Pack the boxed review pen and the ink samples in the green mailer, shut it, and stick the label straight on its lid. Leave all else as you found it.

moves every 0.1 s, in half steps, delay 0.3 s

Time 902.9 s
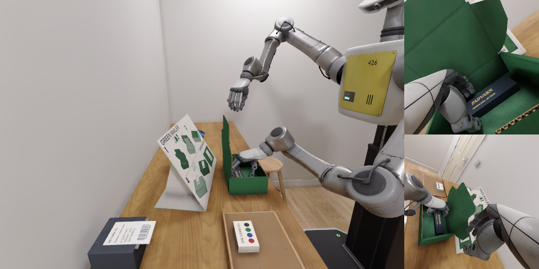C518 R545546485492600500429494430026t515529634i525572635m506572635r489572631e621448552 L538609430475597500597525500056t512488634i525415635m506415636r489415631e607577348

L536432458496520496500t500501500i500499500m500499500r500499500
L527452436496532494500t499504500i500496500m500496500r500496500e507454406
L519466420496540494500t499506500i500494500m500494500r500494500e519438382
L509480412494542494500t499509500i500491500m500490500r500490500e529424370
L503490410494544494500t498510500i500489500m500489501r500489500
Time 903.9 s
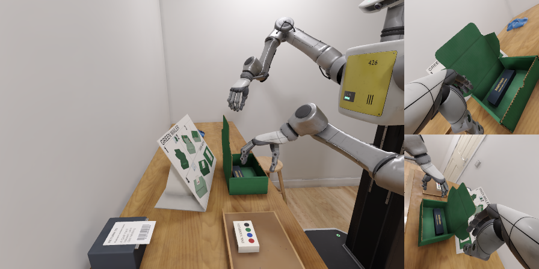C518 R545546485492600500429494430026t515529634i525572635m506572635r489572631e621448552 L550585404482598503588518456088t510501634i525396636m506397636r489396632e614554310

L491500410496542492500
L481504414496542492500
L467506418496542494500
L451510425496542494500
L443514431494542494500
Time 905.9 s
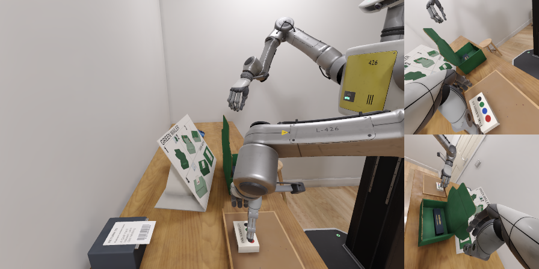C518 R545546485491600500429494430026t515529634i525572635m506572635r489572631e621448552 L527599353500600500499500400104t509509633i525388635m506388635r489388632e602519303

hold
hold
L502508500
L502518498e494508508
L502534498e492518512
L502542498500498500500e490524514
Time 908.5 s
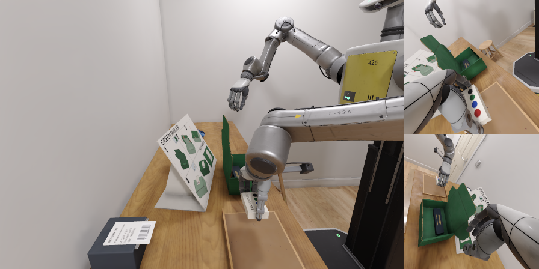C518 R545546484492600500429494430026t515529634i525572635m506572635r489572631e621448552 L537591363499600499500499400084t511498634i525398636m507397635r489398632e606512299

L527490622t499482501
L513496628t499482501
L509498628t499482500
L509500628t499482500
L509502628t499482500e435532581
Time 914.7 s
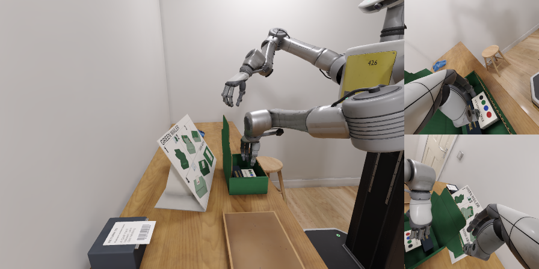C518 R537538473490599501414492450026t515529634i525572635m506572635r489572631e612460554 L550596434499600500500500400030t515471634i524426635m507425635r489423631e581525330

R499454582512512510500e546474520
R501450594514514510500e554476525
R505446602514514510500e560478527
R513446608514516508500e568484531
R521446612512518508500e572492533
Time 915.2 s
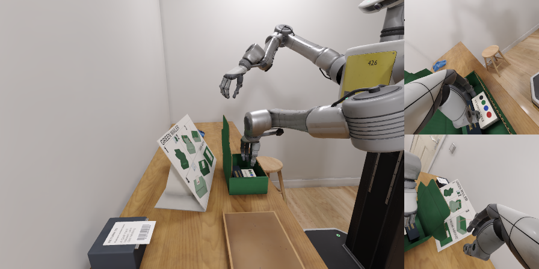C518 R536530490484598510411490456026t515529634i525572635m506572635r489572631e622455559 L550595434500600500500500400033t515474634i525425635m507424635r489423631e581525330

R529450614510518506500e576502537
R535458610508516504500e576512539
R541470602504514502500e572526541
R545482588500512500500e566538541
R545496574498508498500e558548539
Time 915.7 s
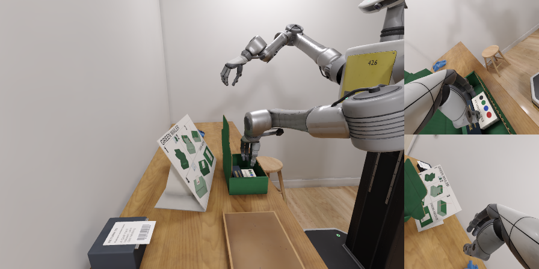C518 R540516520479595521406486468026t515529634i525572635m506572635r489572631e642453569 L550595434500600500500500400033t515474634i525425635m507424635r489423631e581525330

R543510556496504496500e544558538
R540522534494500494500
R534530512492494492500e516570530
R528536492490488490500e502570524
R520538472490482490500e486570520
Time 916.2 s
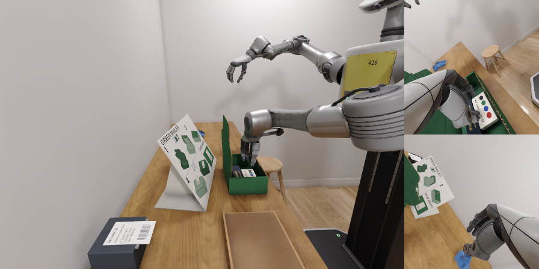C518 R550515539481596520404486475026t515529634i525572635m506572635r489572631e660466582 L550595434499600500500500400033t515474634i525425635m507424635r489423631e581525330

R516540456490480490500e472568514
R513536442490476492500e466566510
R511532434492472492500e454564504
R509526430494470494500e448562501
R509522426496470494500e442558497
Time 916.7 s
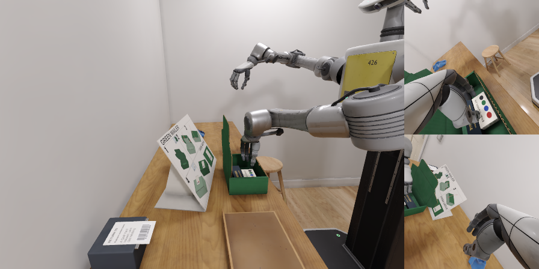C518 R556526533486599508408490463026t515529634i525572635m506572635r489572631e659487588 L550596434499600500500500400033t515474634i525425635m507424635r489423631e581525330

R509518428496472496500e444550493
R507512434498474496500e446540493
R507508442498478498500e452530491
R509504452498482498500
R510504464500486498500
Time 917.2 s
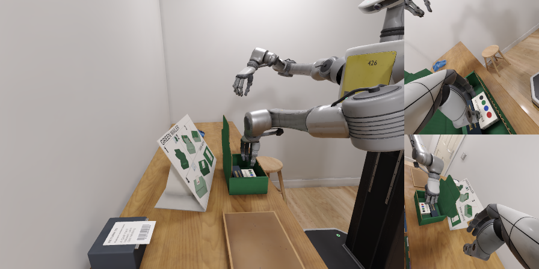C518 R557533515490600501420493440026t515529634i525572635m506572635r489572631e647501589 L550596434499600500500500400033t515474634i525425635m507424635r489423631e581525330

R506500476500490500500
R504500486500494500500
hold
hold
hold
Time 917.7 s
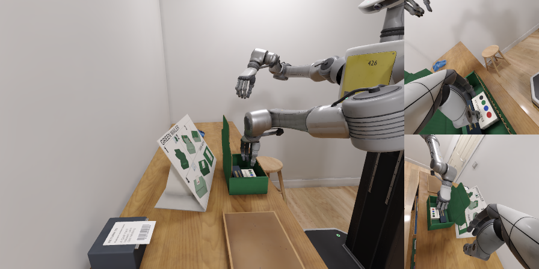C518 R559534505492600500429494430026t515529634i525572635m506572635r489572631e638506587 L550596434499600500500500400033t515474634i525425635m507424635r489423631e581525330

R492498482498506500500
R478498460498514500500
R457498430498524500500
R443498409498532502500
R437498395498536502500
R437498391496538504500 L502496496
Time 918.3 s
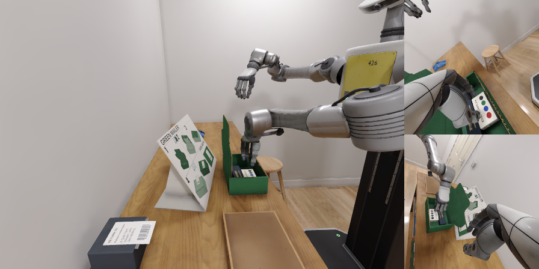C518 R557534502492600499426494433026t515529634i525572635m506572635r489572631e633510585 L550595434499600500500500400033t515474634i525425635m507424635r489423631e581525330

R437498391496538504500 L504484486504500500500
R439498393496536504500 L506472470508500500500
R445502389498536504500 L505468442514500500500
R453508386498538504500 L505474420518500500500
R459512382496538502500 L505490406520500500500
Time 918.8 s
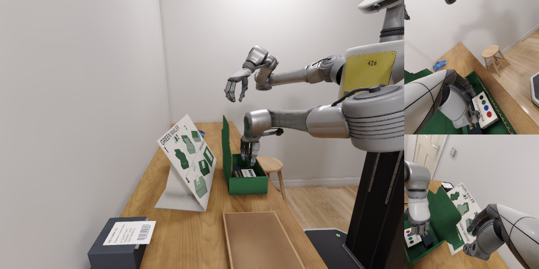C518 R540534476492600499409492460026t515529634i525572635m506572635r489572631e599521563 L550595433500600501500501400033t515474634i525425635m507424635r489423631e582524329

R465514388496536502500 L503506406518500498500
R473512412498528504500 L501514426514500498500
R483510442498518504500 L501514452510500498500
R494504474498510502500 L502508480
R500500496 L502500496500500500500
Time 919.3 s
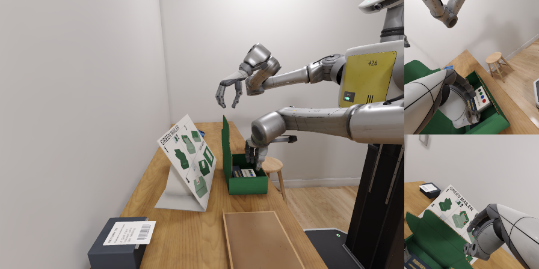C518 R527537447491600499401491492026t515529634i525572635m506572635r489572631e577524530 L551590414499599516500516401033t515474634i525425635m507424635r489423631e595522311

hold
hold
hold
hold
L502500504
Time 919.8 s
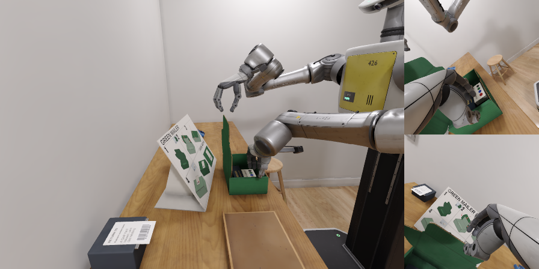C518 R524538440490599500401490501026t515529634i525572635m506572635r489572631e574524520 L550592407500598521500521402033t515474634i525425635m507424635r489423631e599523306

R502498504
hold
R502498504
hold
hold
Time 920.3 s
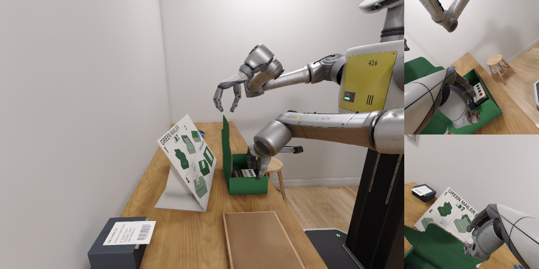C518 R524538439490599500401490501026t515529634i525572635m506572635r489572631e574524520 L550593407500598520500520402033t515474634i525425635m507424635r489423631e599523307

R502508502 L504506504t500498500i500503500m500503500r500503500
R502518504 L504516506t500496500m500501500r500504500e494508508
R500532504502498500500 L504530508t500500501i500501500m500501500r500501500e494518512
R498538506 L502536508t500498500i500501500m500502500r500502500e494524514
R498540504 L502536508t500493498i500505499m500503499e496524512
R498534502t500502500i500499500m500499500r500498500 L502528506t500498500i500501500m500501500e496520510
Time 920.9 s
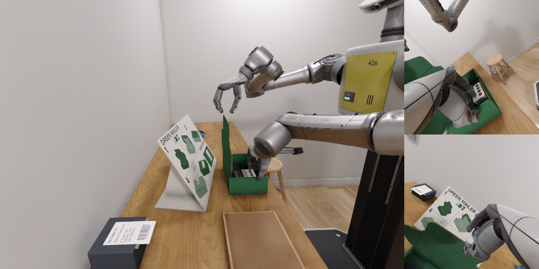C518 R524540440490599500401490500026t515529634i525572635m506572635r489572631e574526521 L551594408500598521500521402029t515472634i524427635m507426635r489426631e599524307

R500526502t501505500i500495500m500495500r500495500 L504518504t500497500i500503500m500503500r500504500e498512506
R502516502t501505500 Lt500499501i500503501m500504501r500505500
R502506502t501505500i500495500m500495500r500495500 L502500502t500497500
Rt501504500i500495500m500495500r500495500 Lt501497500i500505500m500505500r500505500
Rt501504500i500495500m500495500r500495500 L502498502502500500500t501496500i500506499m500506499r500505500
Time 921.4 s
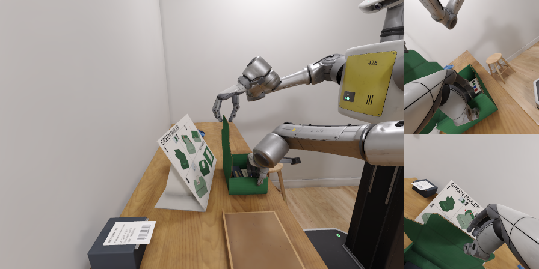C518 R523550440490599501401490500023t515531634i525570635m506571635r489570631e576531522 L551603409500598520500520402024t515469634i525429635m507428635r489428631e598529309

Rt501504500i500495500m500495500r500495500 Li500506500m500506500r500505500
Rt501504500i500495500m500495500r500495500 Lt501497500i500505500m500505500r500505500
Rt501504500i500495500m500495500r500495500 Lt500501500i500505500m500505500r500505500
Rt501504500i500495500m500495500r500495500 Li500506500m500505500r500505500
R504498502500500502500t501504500i500495500m500495500r500496500 Li500501500m500506500r499500500
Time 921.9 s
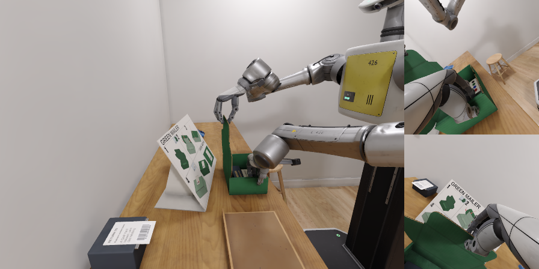C518 R523551440490599500401490500008t516538634i525562635m506562635r489562631e576531522 L551603409500598521500521402011t516464634i525437635m507437635r489436631e599529309

R510498502500500508500t500505498i499497498m500499499r500495500 Lt501490498i499504498m500501499r500501499
R516500502500500516500t501515494i498493496m500498497r500497499 Lt502479493i498508495m500502497r500503499
R524502502498500526500t503524489i497489494m500496496r500495498 Lt503472490i498513494m499505496r500504499
R532502502498500534500t503525489i498488495m500494497r500494497 Lt503475490m499507496
R536502502498502538500t502523490r500494497e514522514 Lt502476491i498514495r500505498
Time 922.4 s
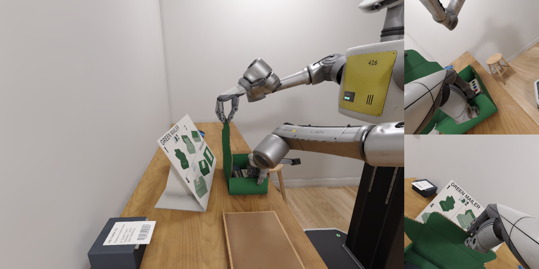C518 R524550440487599500401487499000t517541635i525557636m506557636r489557632e576532523 L551603409500598521500521402007t516465634i525441636m507441636r489440631e598529309

R536504500498502538500t502523491 Lt502477491
R536508500500500538500t502523490 Lt502476491
R534512500500500538500t502523490 Lt502476490
R530514502500500538500t502523490 Lt502476490
R528516500498500538500t502522490e514526504 Lt502476490
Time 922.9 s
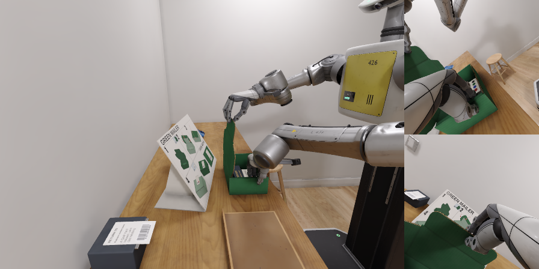C518 R530551440459591500409459500000t517543634i525556635m507557635r489557632e580537526 L551603409500598521500521402004t516462634i526442635m506441635r489440632e599529309

R524520500498502538500t502522490e514526502 Lt502476491m500506497
R520526500500502538500t502522491e514528500 Lt502476491
R516532500500500538500t502521491r500492496e516530500 Lt502476490
R512538500500500536500t502521491 Lt502476490
R506542500500500536500t502521491i496486494r500493497e524544498 Lt502476490
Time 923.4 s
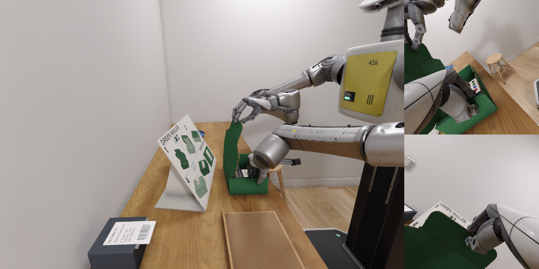C518 R536553440431572499428431500000t517543633i526557635m507558635r489558632e584544527 L551603409500598521500521402004t516462634i526442636m506441635r489440632e598529309

R504546500500502536500t502520491r500494497e532554496 Lt502476490
R500546500500500538500t502521491e530548494 Lt502476491
R498544502498500538500t502521491e528542492 Lt502476491i496513494r500505498
R494542502498500536500t502521491r501496498e528542490 Lt502476491
R492540500500500532500t502522491e520536484 Lt502476491
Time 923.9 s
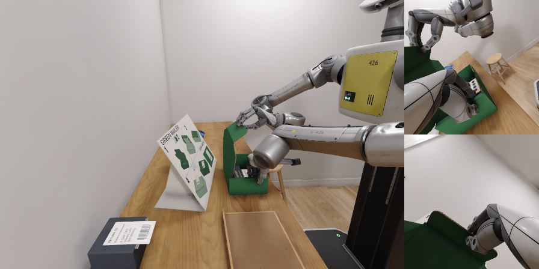C518 R539559440410545500455410500000t518545633i524558636m507559635r488559632e589554527 L551603409500598521500521402004t517462634i526442635m506441635r489440632e598529310

R486536500500500530500t502522490i498487494r500497499e508522480 Lt502476490
R482532500500500526500t502523490r500498499 Lt502476490i499513494
R482526500500500518500t502523490 Lt502476491
R488520500500500512500t502523490m499493497e510516488 Lt502476491
R494512500t502523490e516520494 Lt502476491
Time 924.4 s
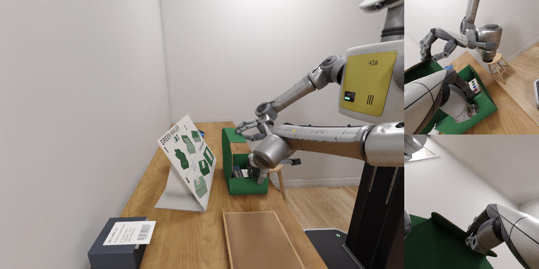C518 R537567440401514500486401500000t517543634i524558635m507558635r489558631e594563524 L551603409500598521500521402004t516462634i523442635m506441635r489441631e598529309

Rt502524490e514518498 Lt502476491
R498504502t502524490r500499500 Lt502476491
Rt502524489 Lt502476491
Rt502524489 Lt502476491
Rt502523489r500497499 Lt501476491m500506498
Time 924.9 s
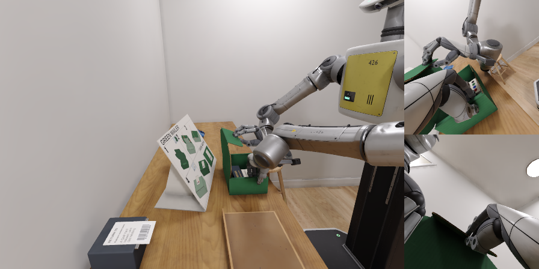C518 R535570440400502499498400500000t517543634i524558635m507559635r489558631e596566521 L551603409500598521500521402004t517462634i525442635m506441635r489441631e598529309

Rt501518492i499490496m500494497r500498499 Lt501476491
R502500502500502494500t500506498i500496499m500498499r500499500 Lt501476491
R504496502500502492500t500499500i500501500m500501500r500501500 Lt501476490
R510488500500500488500 Lt501476490
R514480502500500484500t500501500 Lt501482494i498510496m499504498r500504498
R512476502500500482500t500501500 Lt500494498i499504499m500501499r500501499
R510476502500500484500t500498500i499501500m500502500r500502500 Lt500501500i500499500m500499500r500499500
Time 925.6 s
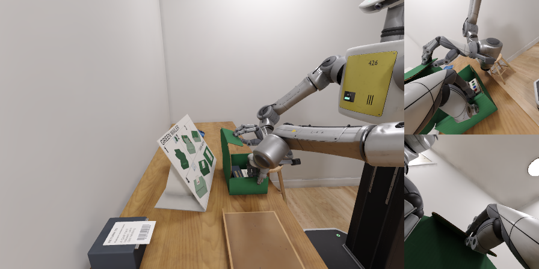C518 R535569440400504500496400500001t517542634i525560636m507560635r489559632e597566522 L551603409500598521500521402004t517462634i525442635m507441635r489441631e598529309

R506478502500500484500t499493500i499505500m500506500r500506500
R506478502500500484500t498490500i500510499m500510499r500514500
R506476502500500484500t498490500i501513499m500509500r500512499
R508476502500500484500t499493500i501511499r500507499 Lt500501500i500499500m500498500r500498500
R520472502500500484500i501504500m500502500r500501500 Lt499505500i500493500m500493500r500494500
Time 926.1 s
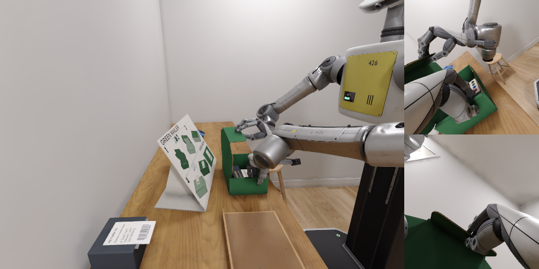C518 R538565440402519500481402500007t517540634i524563636m507563636r489563632e597565526 L551603409500598521500521402008t516464634i525440636m507440636r489439632e598529309

R532470504500500486500i500498500r500499500e498494504 Lt500502500i500495500m500496500r500495500
R538466512498500486500i500496501 L502492500t499504500i500494500m500494500r500494500
R538468526494498482500r500499500 L502484500t499505500i500494500m500494500r500493500
R529476558484492470500 L502466496500498500500t499504500m500494500
R515482592474488458500e541466610 L502448492500494498500t500502500
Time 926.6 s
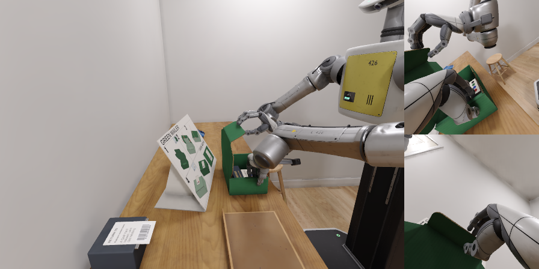C518 R542559440406533499467406500027t515530634i525574635m507572635r489573631e597564528 L551603409500598521500521402016t516467634i525435635m507435636r489435631e598529309

R505486616467486450500e558438641 L496438482504482492500
R501488624465484448500e574412655 L492438474510466486500
R491494620463484446500e586386653 L486444464516452482500
R479500610465484446500e589368635 L484450458518444478500
R451510597465484446500e575366601 L482450454520440476500
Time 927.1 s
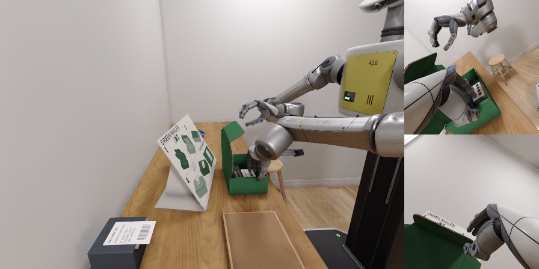C518 R547554457421559484439422511026t515530634i525572636m507572635r489572631e606557548 L550593407501597522506522403026t515471634i525429635m507428636r489428632e600523306

R427522581465486446500e547384564 L482452454520440476500
R415528551465486448500e502412524 L478450458520440476500
R416528523468488452500 L476452464520440476500
R438520501476492466500 L474452470520442476500
R464512490486496480500 L468452472520440476500
